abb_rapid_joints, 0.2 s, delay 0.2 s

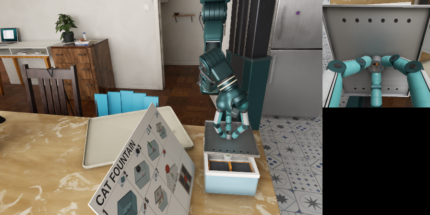R joints -62 36 99 37 -108 139, 250 453 172, 0 2 -100, 55 -84 -2, 20, tips 0 -19 152, 16 9 152, -16 9 151. Torso joints 623. Base. Camera 614 988 592, -22 -86 -46, -96 28 -6
MoveAbsJ [-61.7,36.2,98.5,36.9,-107.5,138.6], vmax, fine, tool0;
g_MoveTo 20.4;
Set_thumb [0.0,-18.5,152.2];
Set_index [15.7,9.1,152.0];
Set_middle [-16.3,9.4,151.4];
Set_torso [623.0];
Set_base [0.0,0.0,0.0];

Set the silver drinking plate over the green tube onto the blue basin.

MoveAbsJ [-62.2,37.7,94.3,37.5,-106.9,135.4], vmax, fine, tool0;
g_MoveTo 5.5;
Set_thumb [0.0,3.1,140.8];
Set_index [-9.3,-6.9,134.9];
Set_middle [7.7,-4.6,136.4];
